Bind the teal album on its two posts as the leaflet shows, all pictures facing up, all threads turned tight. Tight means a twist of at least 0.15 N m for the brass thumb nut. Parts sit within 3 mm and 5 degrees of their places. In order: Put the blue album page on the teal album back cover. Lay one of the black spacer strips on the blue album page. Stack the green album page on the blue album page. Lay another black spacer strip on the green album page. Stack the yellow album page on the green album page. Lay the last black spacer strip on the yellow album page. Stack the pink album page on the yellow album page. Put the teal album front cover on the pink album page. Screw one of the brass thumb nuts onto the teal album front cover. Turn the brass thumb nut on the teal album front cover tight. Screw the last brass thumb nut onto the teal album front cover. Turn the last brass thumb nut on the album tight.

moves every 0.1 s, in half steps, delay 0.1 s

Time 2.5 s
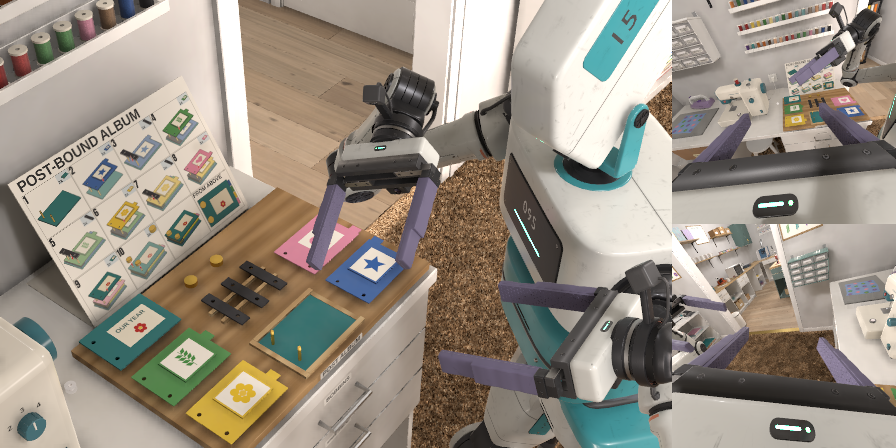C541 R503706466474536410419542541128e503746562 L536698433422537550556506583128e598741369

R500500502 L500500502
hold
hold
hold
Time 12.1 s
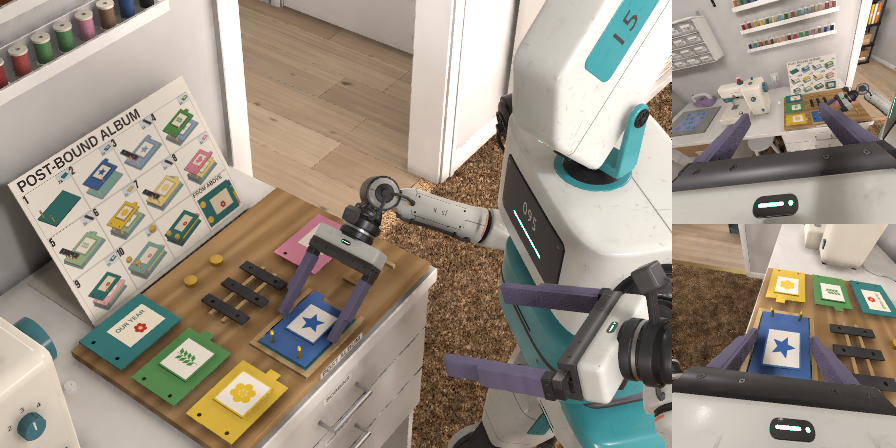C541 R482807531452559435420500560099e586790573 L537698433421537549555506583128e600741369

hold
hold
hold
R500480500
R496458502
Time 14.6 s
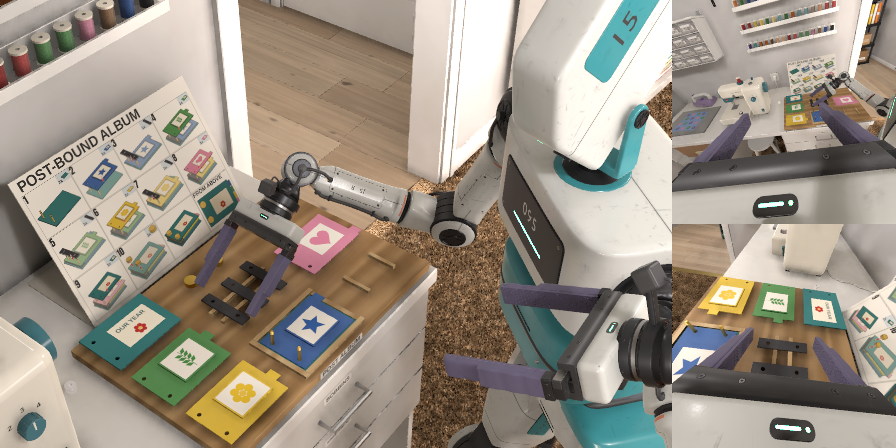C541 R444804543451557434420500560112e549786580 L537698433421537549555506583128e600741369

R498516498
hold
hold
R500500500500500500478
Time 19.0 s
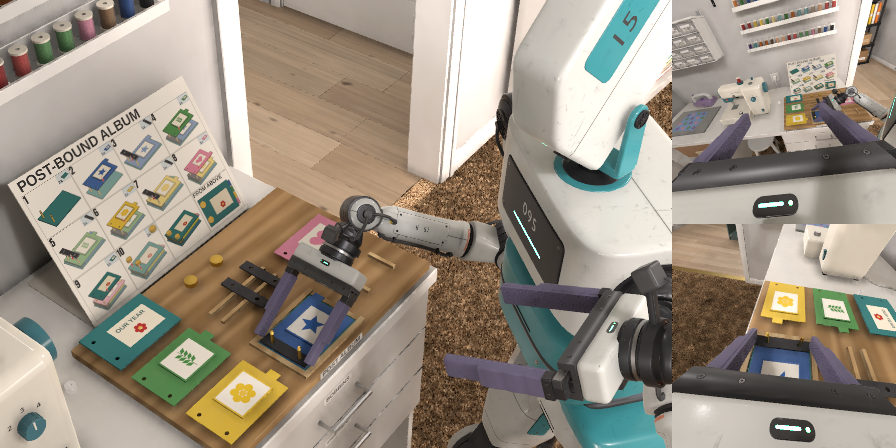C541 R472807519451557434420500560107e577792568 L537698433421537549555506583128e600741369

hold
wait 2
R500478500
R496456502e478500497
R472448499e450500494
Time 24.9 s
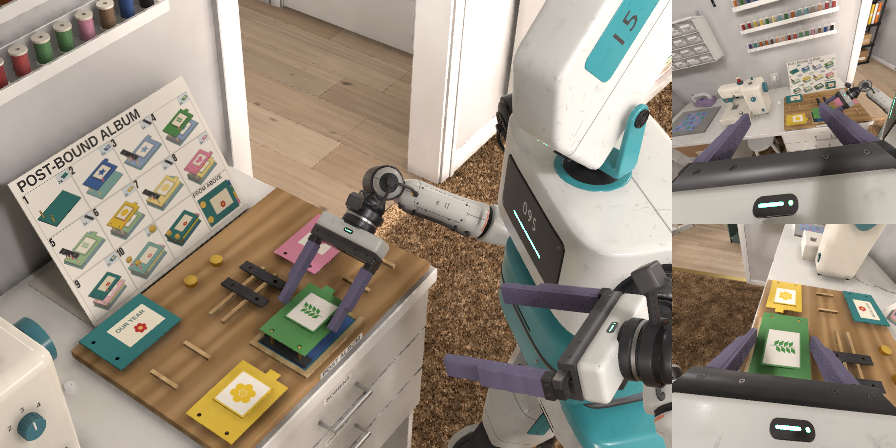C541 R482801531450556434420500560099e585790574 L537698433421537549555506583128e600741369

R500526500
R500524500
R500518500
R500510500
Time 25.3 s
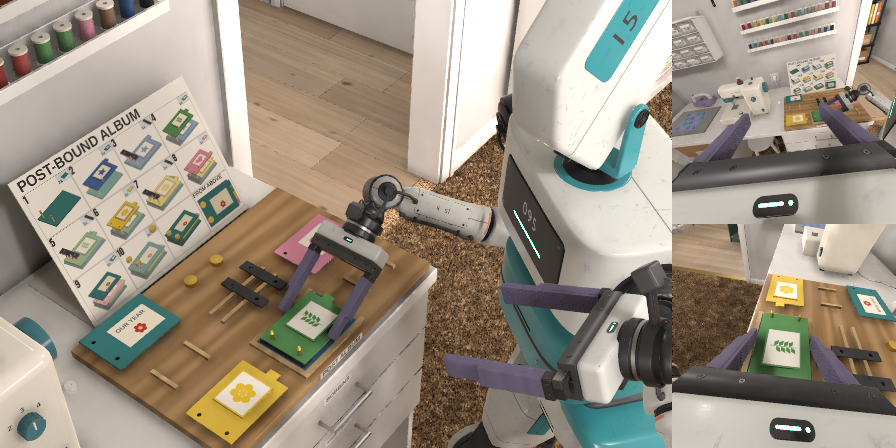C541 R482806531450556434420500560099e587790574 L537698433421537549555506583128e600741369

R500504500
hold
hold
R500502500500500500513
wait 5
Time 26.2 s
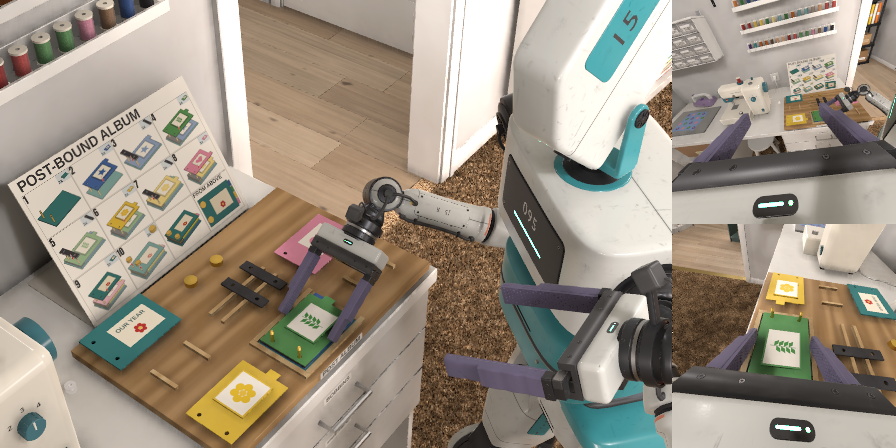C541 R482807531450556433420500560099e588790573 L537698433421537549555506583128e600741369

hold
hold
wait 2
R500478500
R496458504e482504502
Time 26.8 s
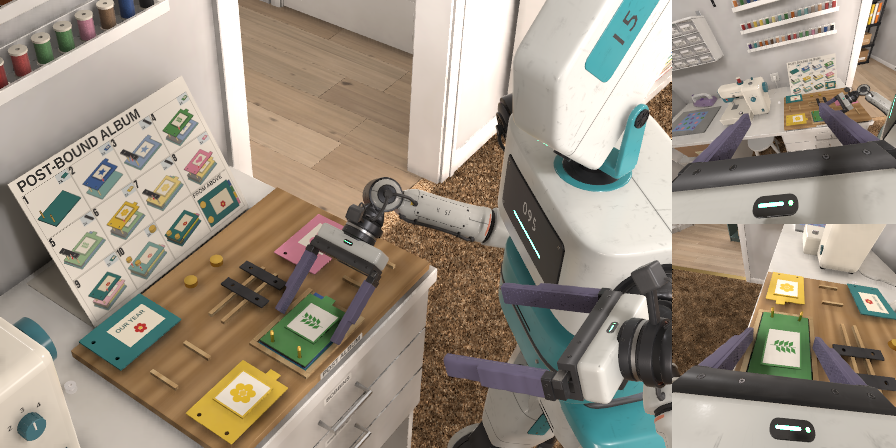C541 R482807531450556434420500560112e588790573 L537698433421537549555506583128e600741369

R482448518
R464450536
R443472556
R430496568502500498500e425492538
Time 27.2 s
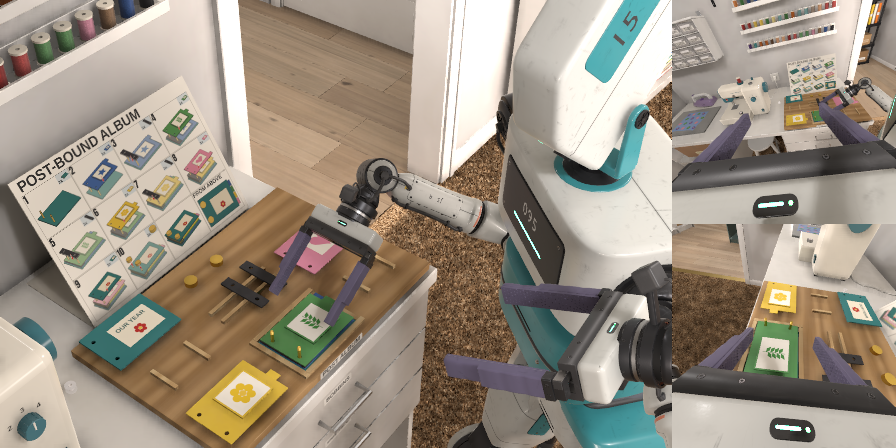C541 R478797535450556434420500560112e580790577 L537698432421537549555506583128e600741369

R425506574e428488534
R427508572e434484533
R441508560e447484526
R455506543502502500500
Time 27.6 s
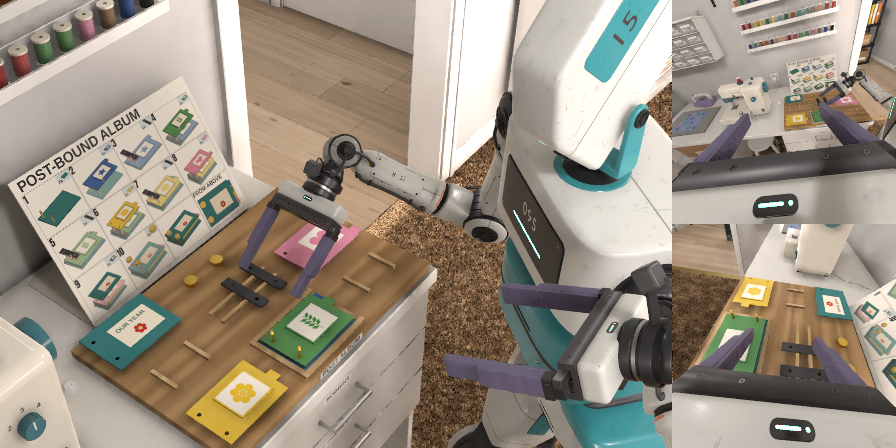C541 R462797551451557434420500559112e564788585 L537698433421537549555506583128e600741369

R473504525
R486500513
R495500506
hold
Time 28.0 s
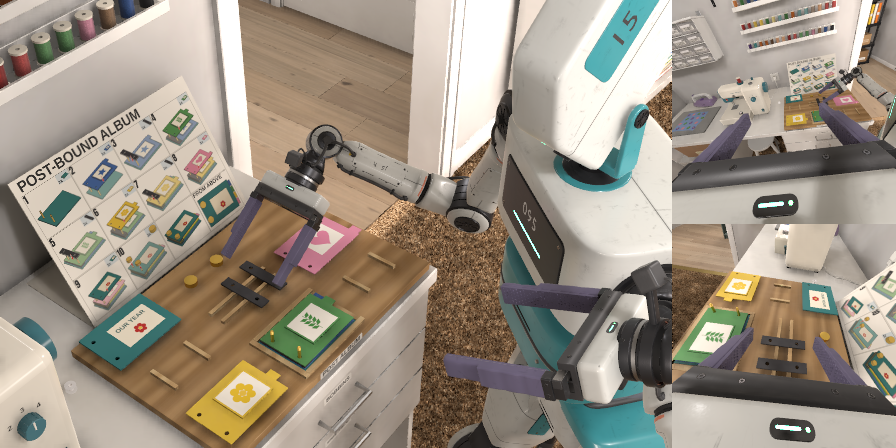C541 R456798558451557434420500560112e558786588 L537698433421537549555506583128e600741369

hold
hold
hold
R491514487
R482528478
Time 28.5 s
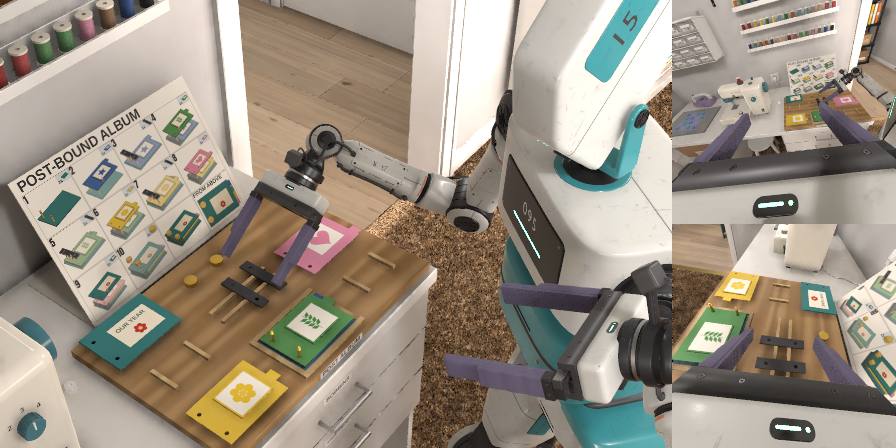C541 R456798558451557435420500560112e558786589 L537698433421537549555506583128e600741369

R480536478
R486536482
R493526489500500500500
R498514496
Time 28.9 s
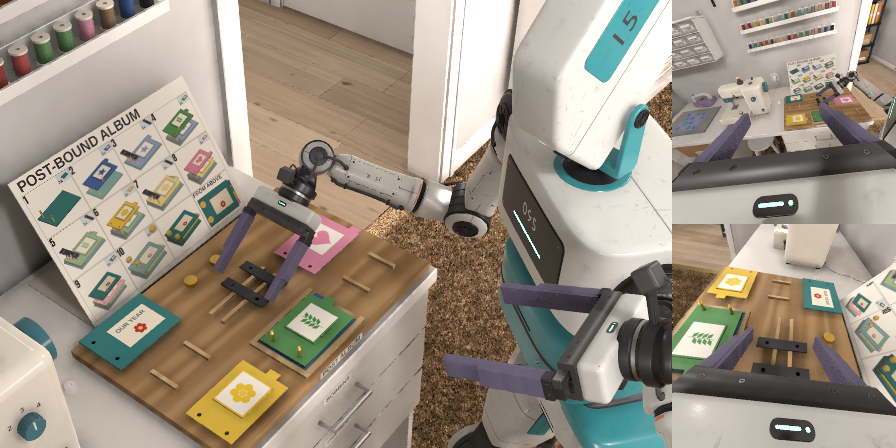C541 R452805553451557435420500560112e557786586 L537698433421537549555506583128e600741369

R500506500
hold
hold
R500500500500500500478
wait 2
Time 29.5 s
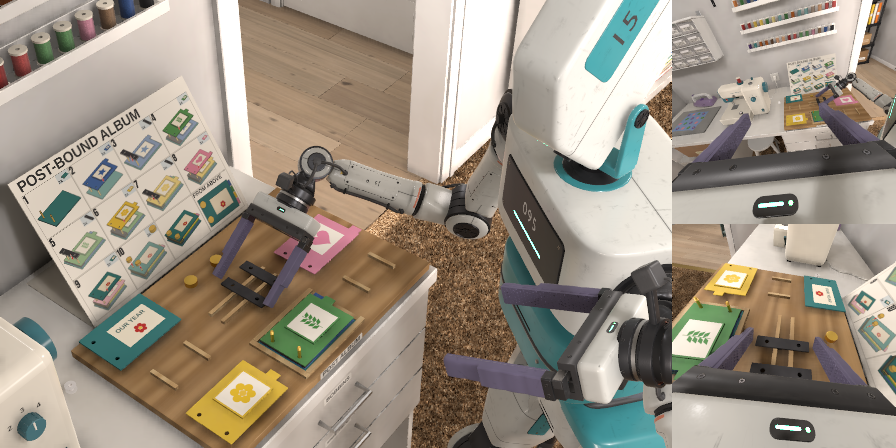C541 R452807553451557435420500560112e557787585 L537698433421537549555506583128e600741369

hold
hold
hold
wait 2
R500480500e494500497
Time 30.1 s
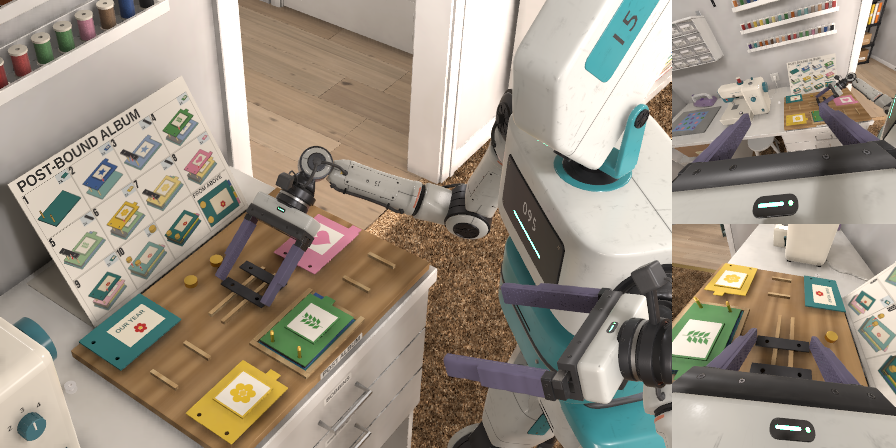C541 R452807553451557435420500560099e557787585 L537698433421537549555506583128e600741369

R505460494e492498499
R518454470e503502494
R535462444e518510484
R547478423e534516470
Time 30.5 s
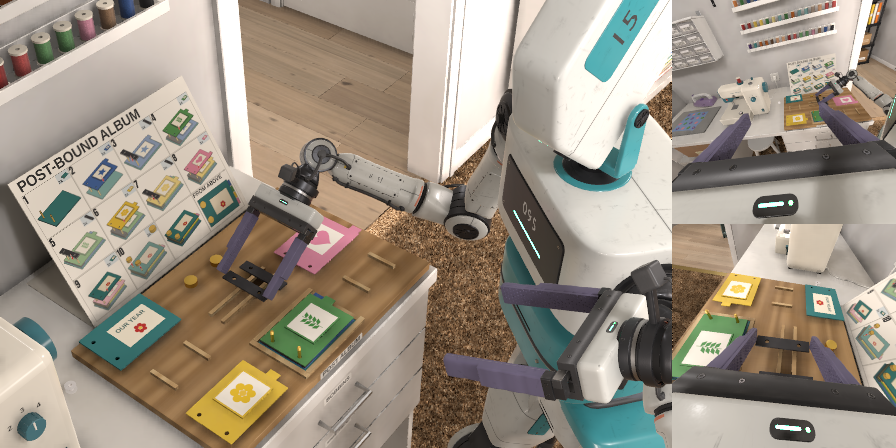C541 R454799548451558435420500560099e557787585 L537698433421537549555506583128e600741369

R554496412e545518461
R555502408498498500500e547516457
R554504412e545514459
R545504427e536510464
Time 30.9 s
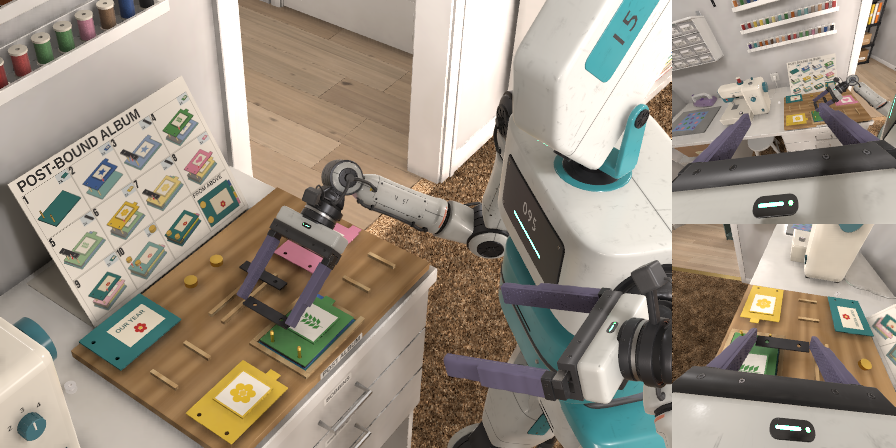C541 R466798529451557435420500560099e566791576 L537698433421537549555506583128e600741369

R532502445e527506473
R520500466e516502484
R510500483
R505502493
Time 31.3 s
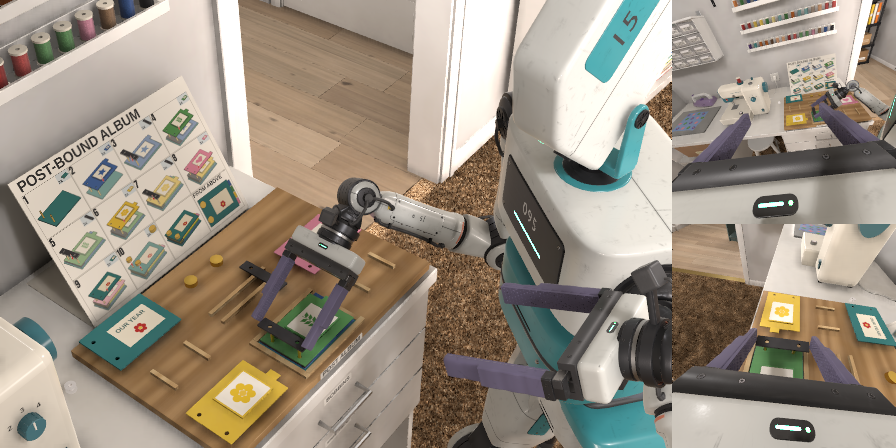C541 R472798519451557434420500560099e572792570 L537698433421537549555506583128e600741369

hold
hold
hold
R500508502
R500516502
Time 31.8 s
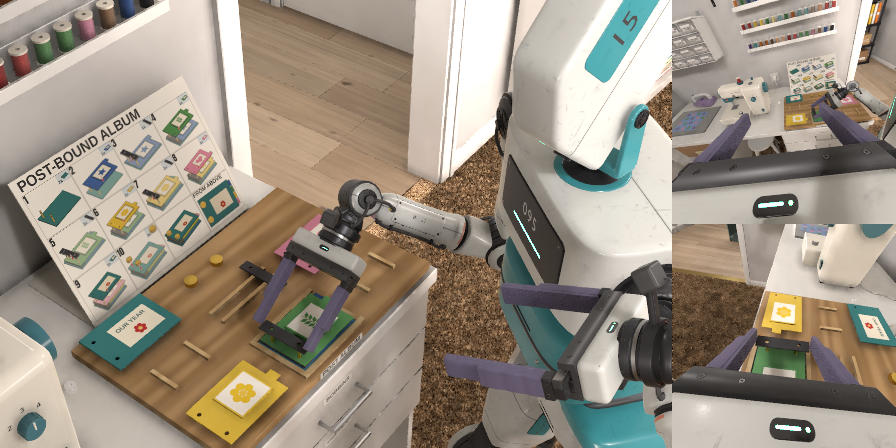C541 R472798518451557434420500560099e573792570 L537698433421537549555506583128e600741369

R500526502
R502532500
R500526500
R500516500
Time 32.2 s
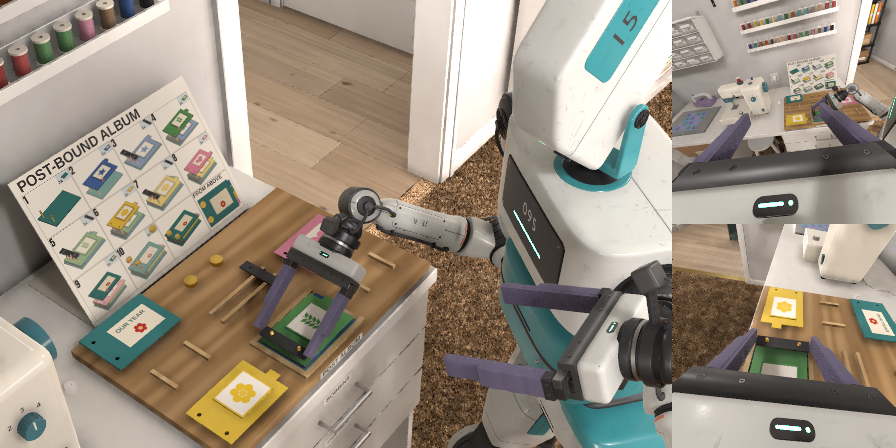C541 R472804519451557434420500560099e575792570 L537698433421537549555506583128e600741369

hold
hold
R500500500
hold
R500500500500500500513
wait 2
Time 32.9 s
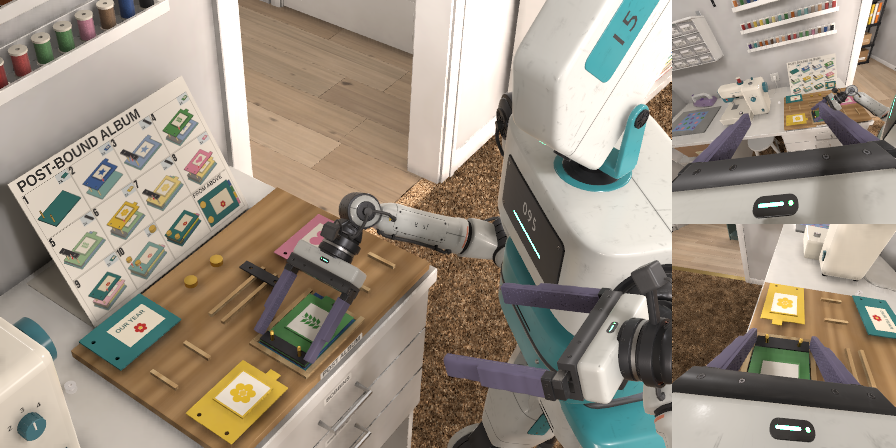C541 R472806519451557434420500560099e576792570 L537698433421537549555506583128e600741369

hold
hold
hold
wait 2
R500480500
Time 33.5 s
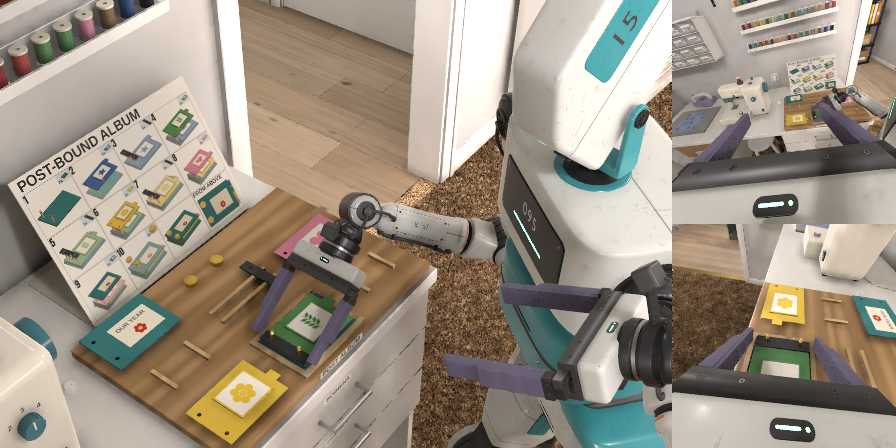C541 R472806519451557434420500560112e576792570 L537698433421537549555506583128e600741369

R496460496e481502494
R483454474
R468462448
R456482428
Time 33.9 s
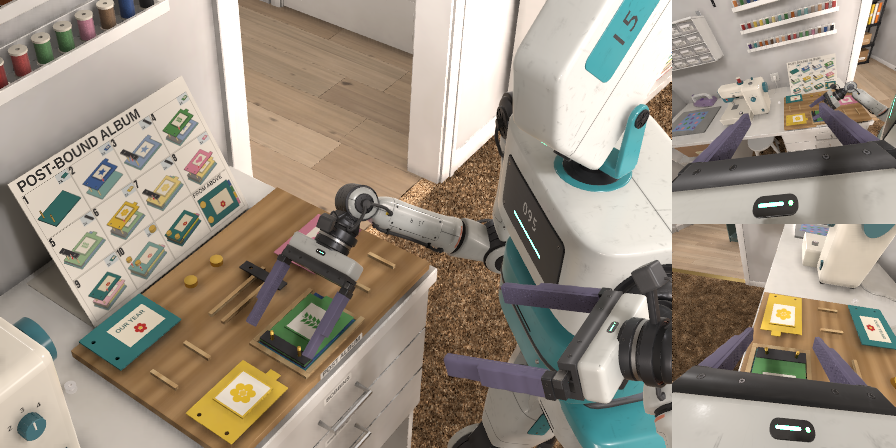C541 R470798515451557434420500560112e571792568 L537698433421537549555506583128e600741369

R451502422
R457510433500502502500e465496452
R467508450e479496459
R481504470
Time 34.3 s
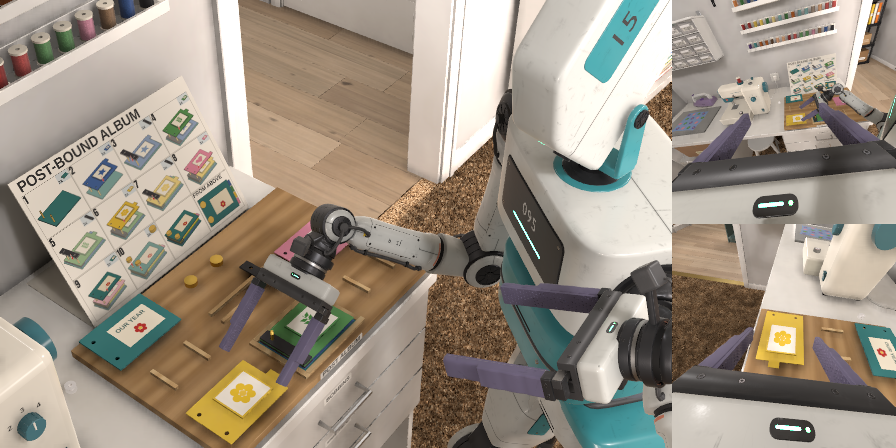C541 R460798500451557434420500560112e560792559 L537698433421537549555506584128e600741369

R490502485
hold
hold
hold
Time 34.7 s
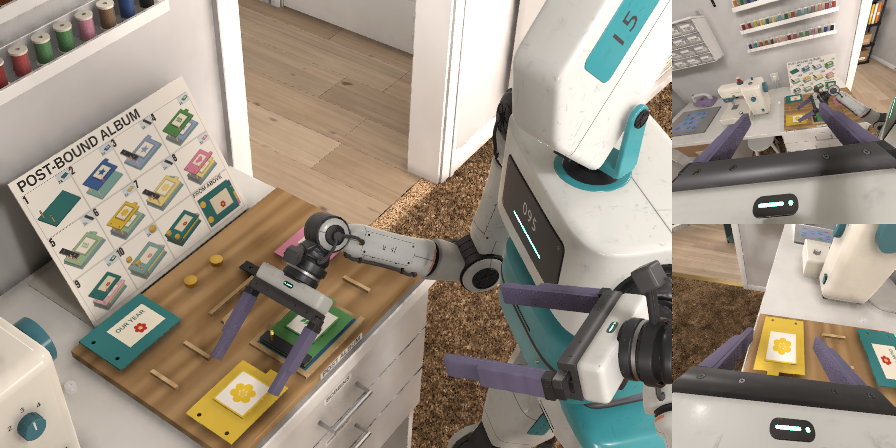C541 R458798497450557434420500560112e558791556 L537698433421537549555506583128e600741369

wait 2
R493516489
R484530478
R484534478498498500500
R488534484
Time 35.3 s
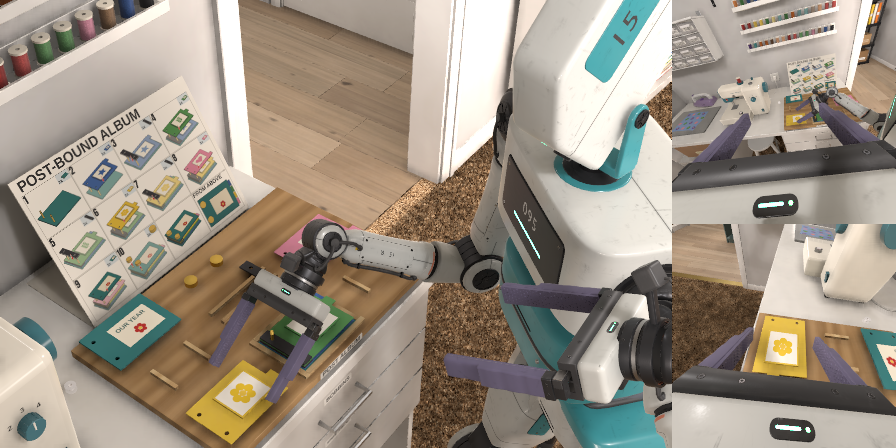C541 R456802494451557434420500560112e558791555 L537698433421537549555506583128e600741369

R493526493
R498514498
hold
hold
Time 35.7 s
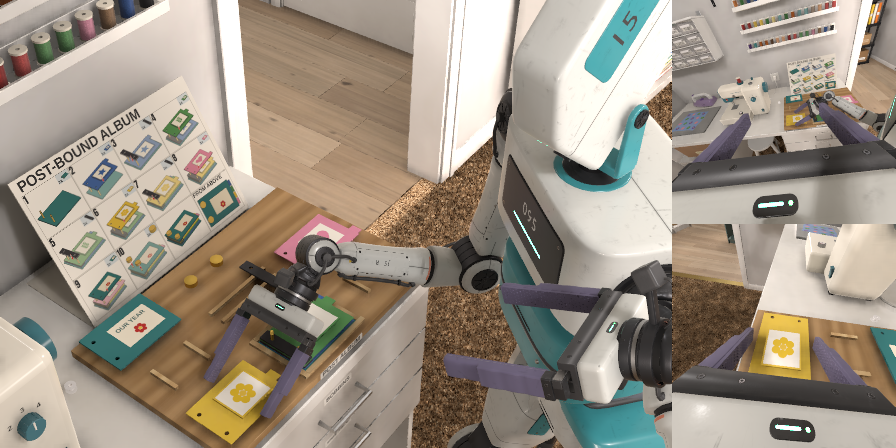C541 R455807492451557434420500559112e557791555 L537698433421537549555506583128e600741369

R500500502500500500478
hold
R500500500
hold
hold
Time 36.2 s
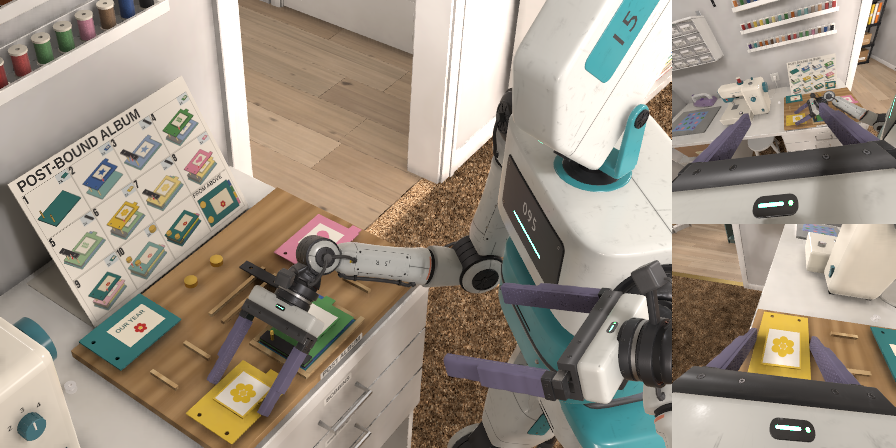C541 R455807492451557434420500559099e557791555 L537698433421537549555506583128e600741369

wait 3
R500482500
R504462504e495498493
R515454524
R531458548
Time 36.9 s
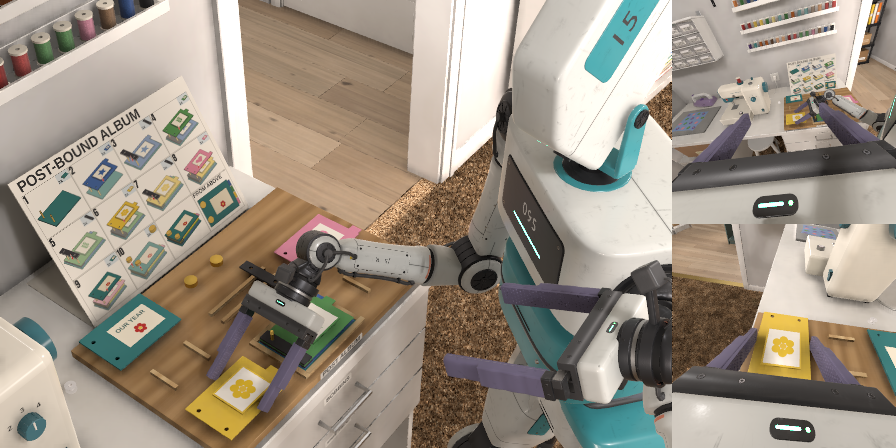C541 R455803493451556433420500559099e557791554 L537698433421537549555506583128e600741369

R547476568
R555496579
R559504585e563504551
R559504585500498500500e563500549
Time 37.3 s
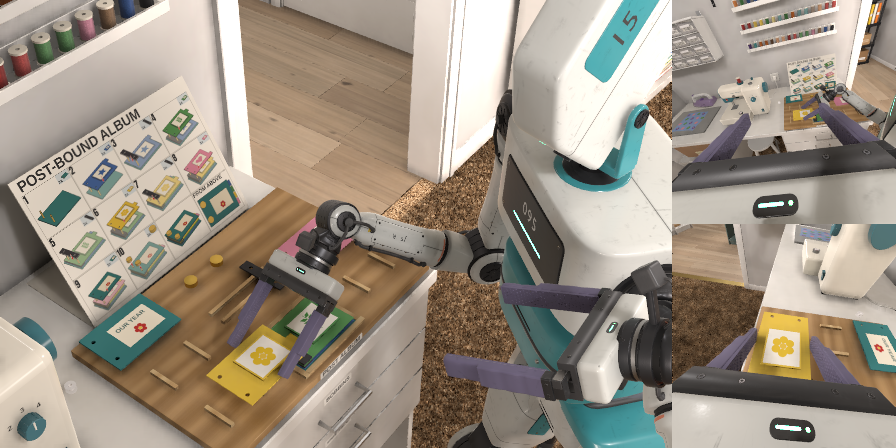C541 R464798506451556434420500560099e564792563 L537698433421537549555506583128e600741369

R557504583e563496551
R553506579e559490547
R543504565e550490536
R531504548
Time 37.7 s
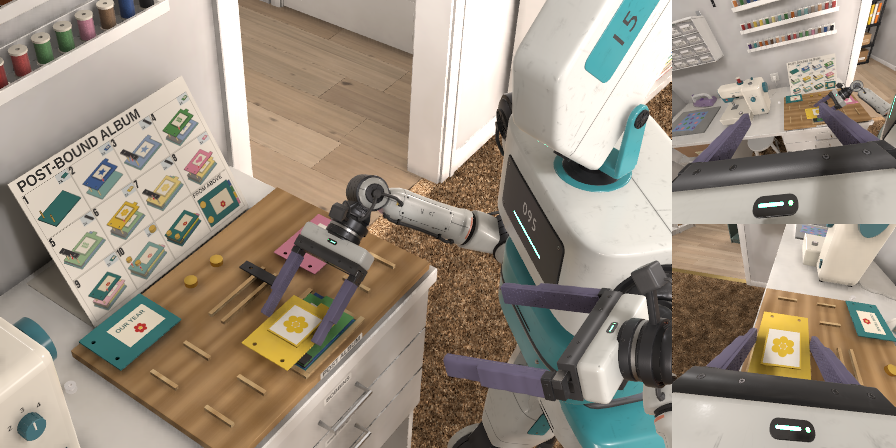C541 R477798524451556433419500559099e578791574 L537698433421537549555506583128e600741369

R519502528
R511502513
R503502506
R500500502
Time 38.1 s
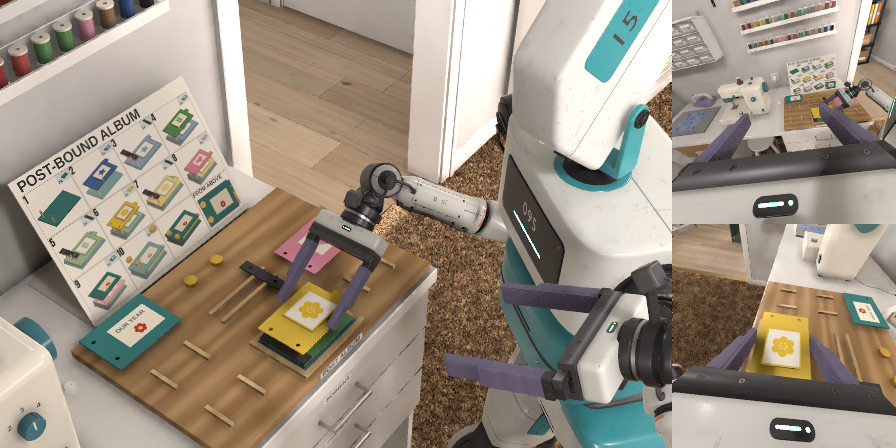C541 R482799531451556433419500559099e584790577 L537698433421537549555506583128e600741369

hold
hold
R500508500
R500516500
R500524500
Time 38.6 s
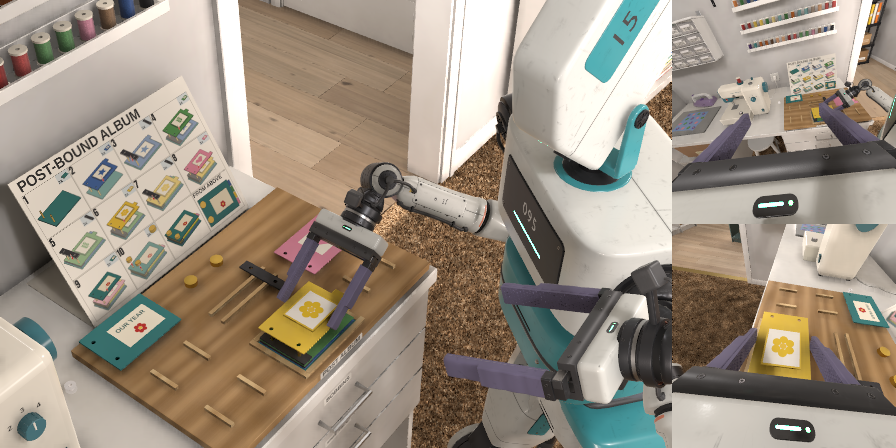C541 R482799532451557433419500559099e584790578 L537698433421537549555506583128e600741369

R502528500
R502522500
R500514500
hold
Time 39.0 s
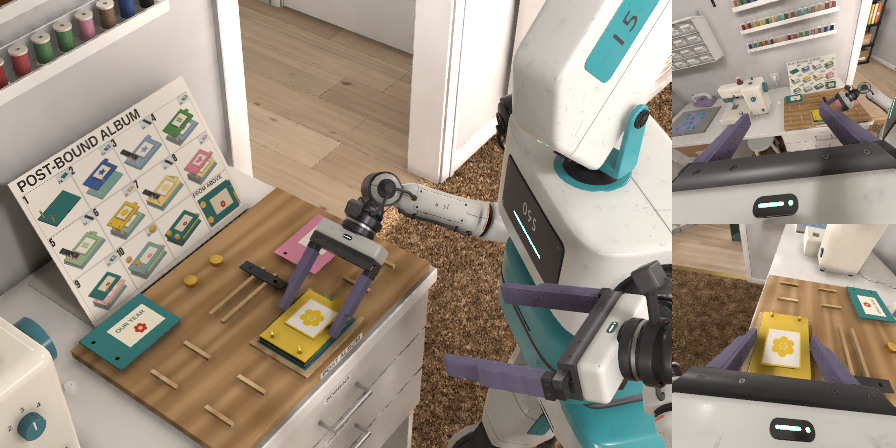C541 R482805532451556433419500559099e586790577 L537698433421537549555506583128e600741369

hold
R500502500500500500513
hold
hold
R500500500
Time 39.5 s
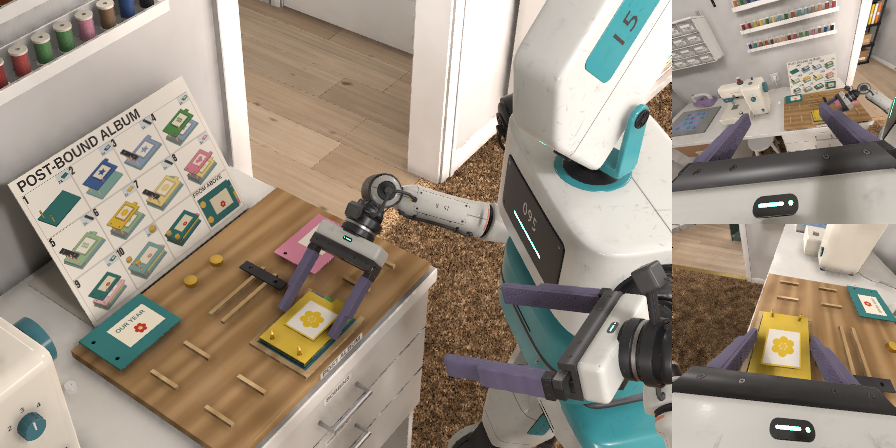C541 R482805532451556433419500559107e587790577 L537698433421537549555506583128e600741369

hold
hold
hold
R500482500
R498466504
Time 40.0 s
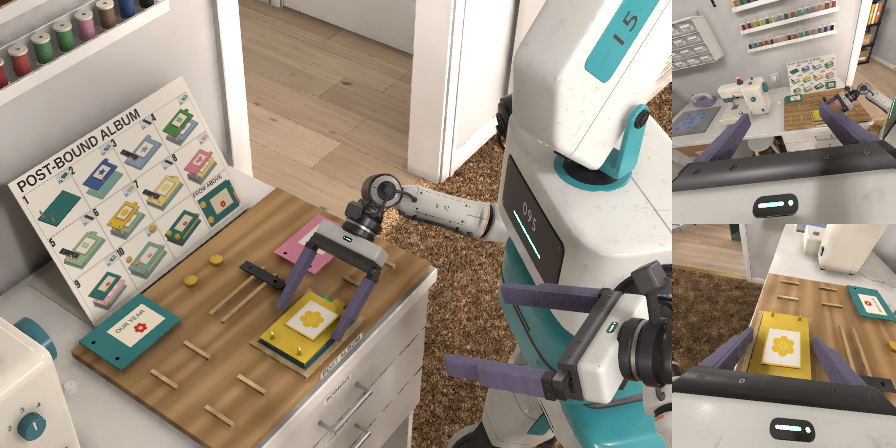C541 R482805532451556433419500559112e587790577 L537698433421537549555506583128e600741369

R490454519e470500513
R480454538e459498523
R469474561502500500500e458494535
R461496578e459492540
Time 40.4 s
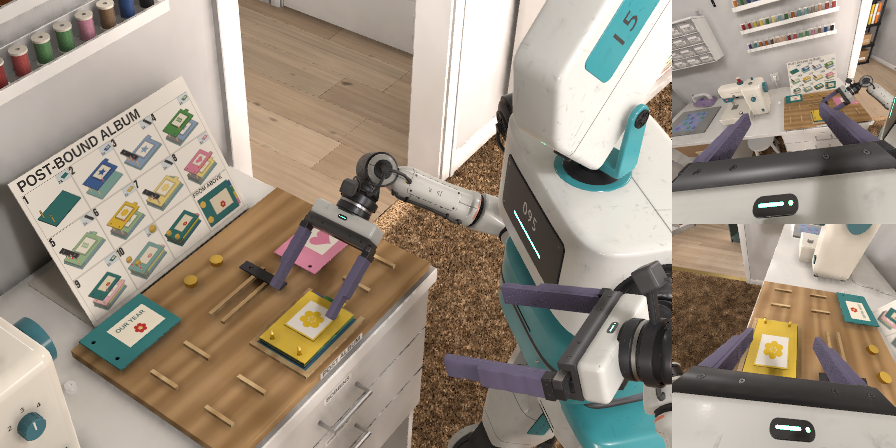C541 R479796537451557434419500559112e581789580 L537698432421537549555506583128e600741369

R456506586500502498500e459488540
R454508585e459486538
R456508582e462484536
R461506576502500500500e464484532
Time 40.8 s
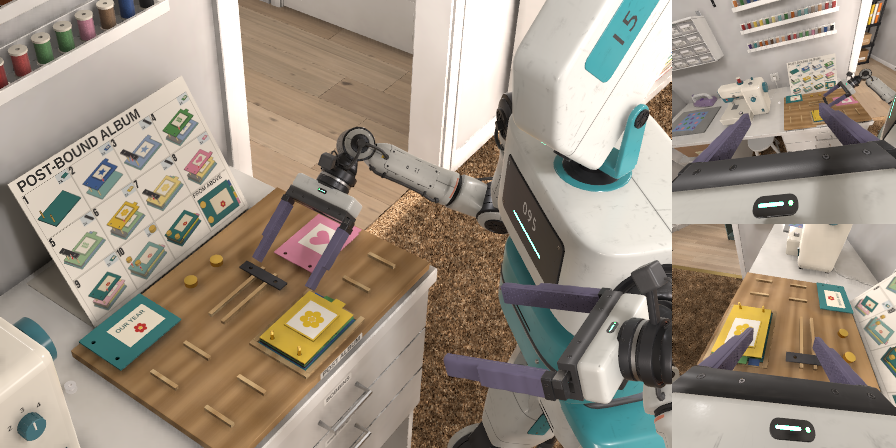C541 R470797556452557434420501560112e572787589 L537698433421537549555506583128e600741369

R471504561
R479504544502502500500
R487504527
R492500513
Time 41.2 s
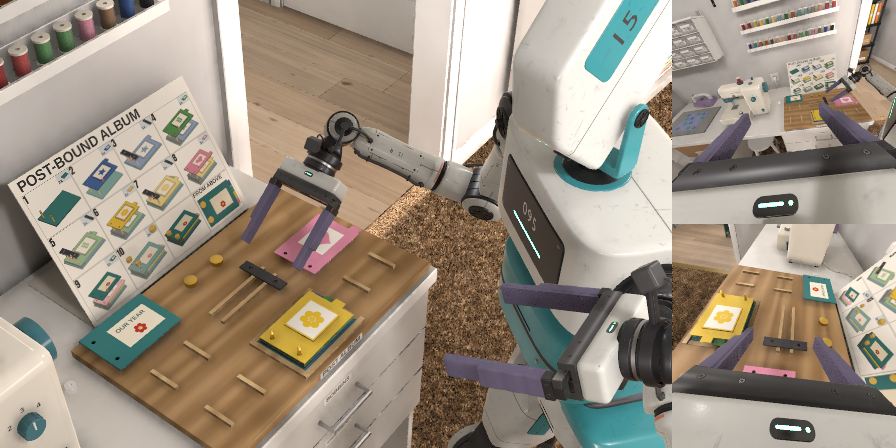C541 R464798568451558434420500560112e566784595 L537698433421537549555506583128e600741369

R495500506
hold
hold
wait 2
R491514487
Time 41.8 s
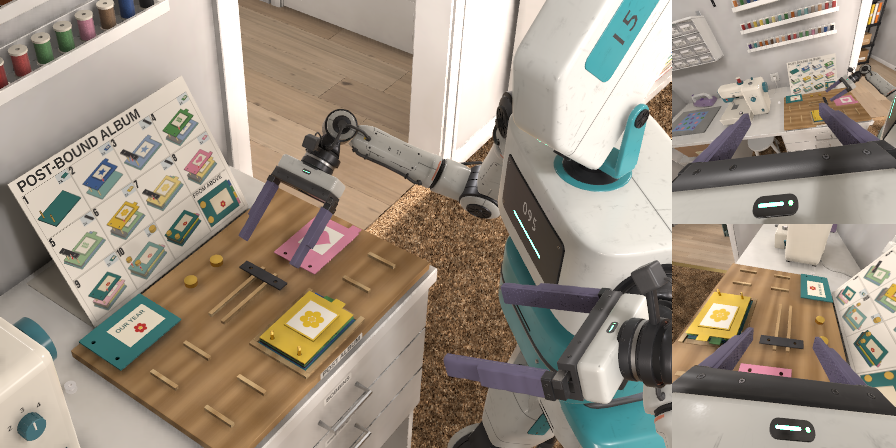C541 R463798569451558435420500560112e565783596 L537698433421537549555506583128e600741369

R485528476
R483536476
R486536480
R491526489
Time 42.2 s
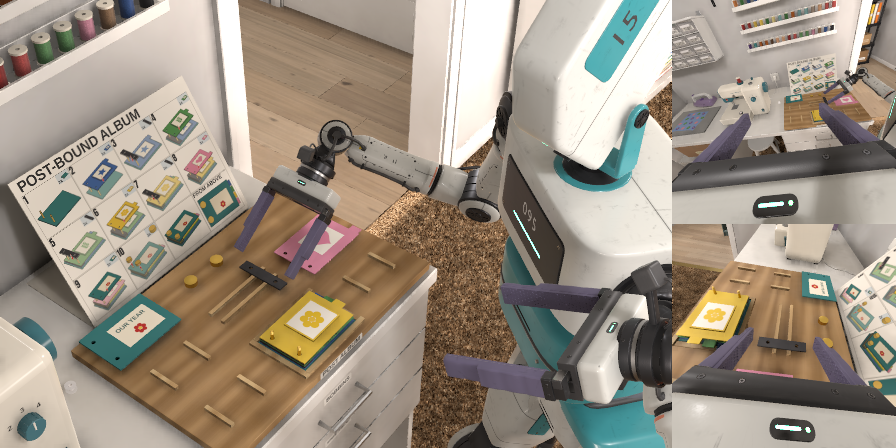C541 R460803566451558435420500560112e564784593 L537698433421537549555506583128e600741369

R496514496
R500506500
hold
hold
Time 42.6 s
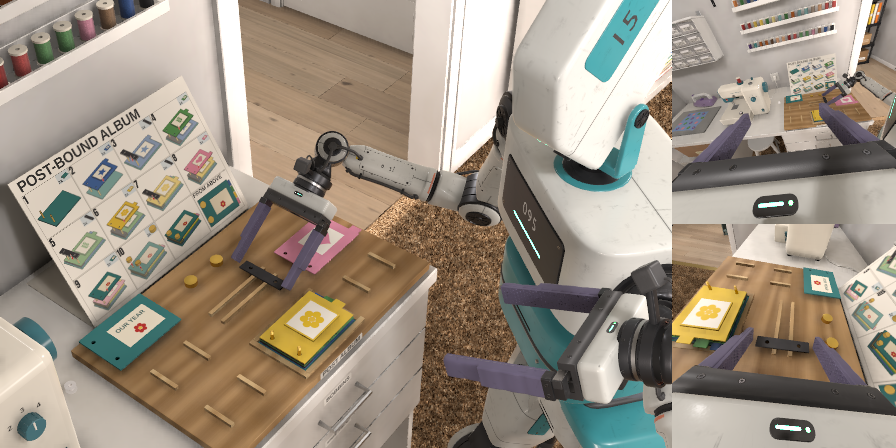C541 R459807564451558435420500560112e564785592 L537698433421537549555506583128e600741369

R500500500500500500478
hold
hold
hold
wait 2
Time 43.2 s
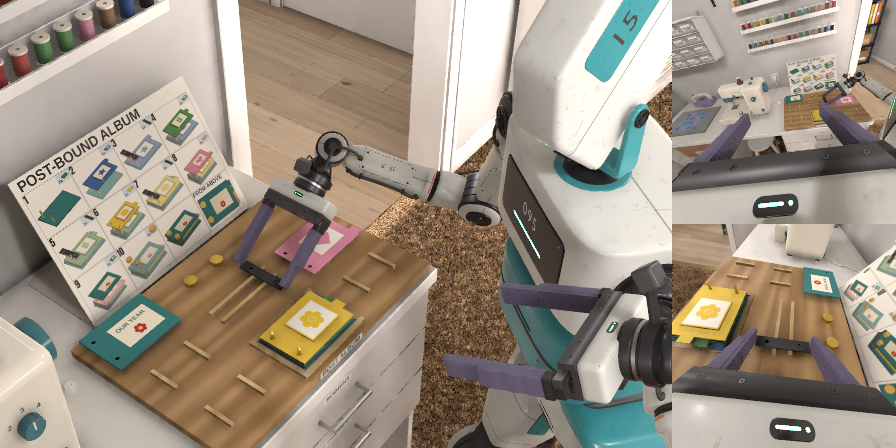C541 R459807564451558435420500560099e564785592 L537698433421537549555506583128e600741369

hold
hold
R500482500e492500499
R500462496e490498503
R509454473e496500498
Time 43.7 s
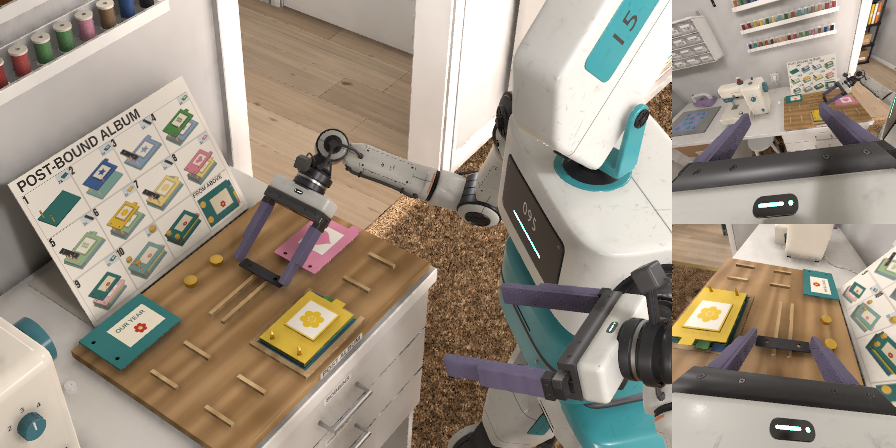C541 R459804564451558435420500560099e563785592 L537698433421537549555506583128e600741369

R516458446e505506489
R525476420e515514474
R529494407e522518462
R529502403e523518456
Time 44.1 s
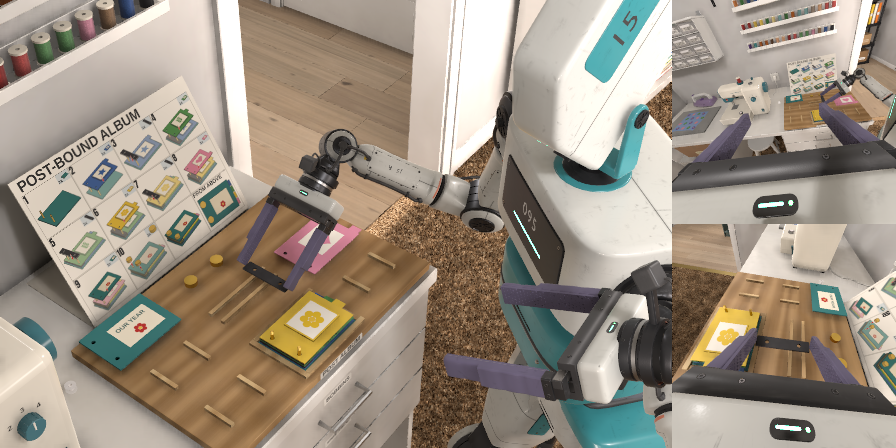C541 R463797551451558435420500560099e565786589 L537698433421537549555506583128e600741369

R529502403e521516456
R529504403e521514456
R527502408e519512456
R523502426e514508461
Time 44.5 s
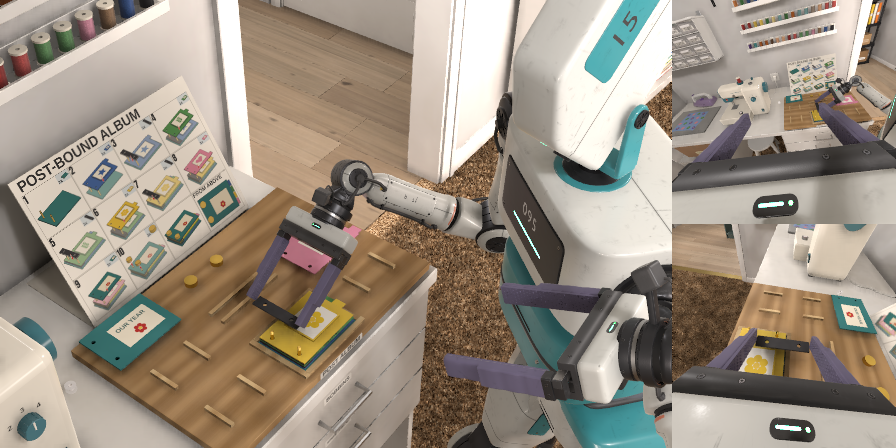C541 R469798529451558435420500560099e570790580 L537698433421537549555506583128e600741369

R516502446e509504471
R510502467
R506500485
R503500494
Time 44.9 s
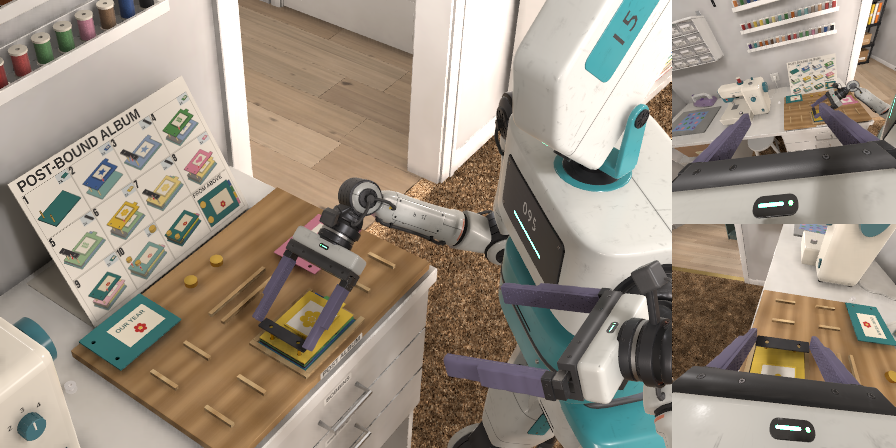C541 R472798519451558435420500560099e572792573 L537698433421537549555506583128e600741369

hold
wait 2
R500506500
R500514500
R500522500
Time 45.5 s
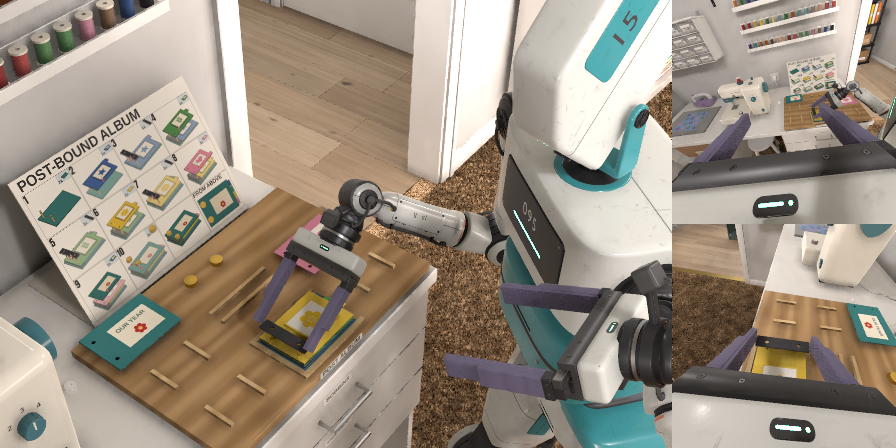C541 R472799518451558435420500560099e573792573 L537698433421537549555506583128e600741369

R500524500
R500520500
R500512500
R500506500
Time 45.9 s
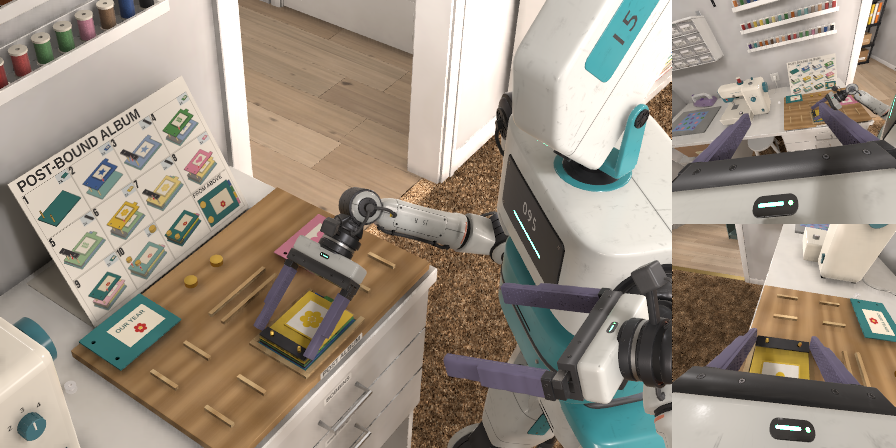C541 R472803518451558435420500560099e575792573 L537698433421537549555506583128e600741369

hold
hold
R500500500500498500514
hold
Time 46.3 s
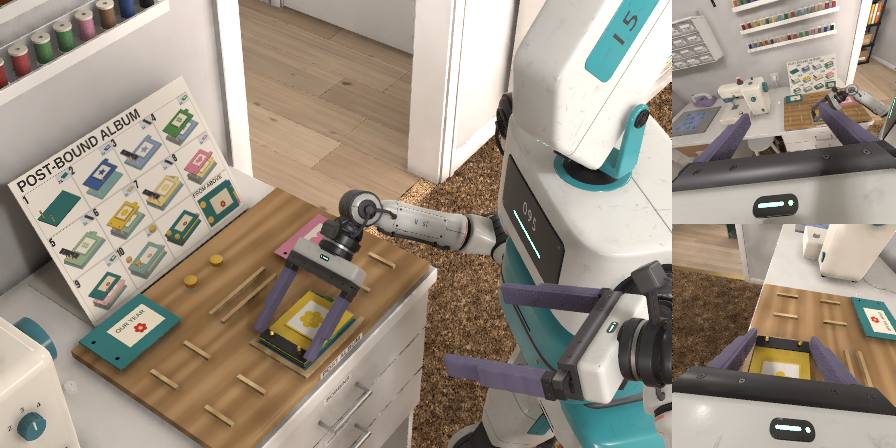C541 R472804518451558435420500560099e575792573 L537698433421537549555506583128e600741369

hold
hold
hold
hold
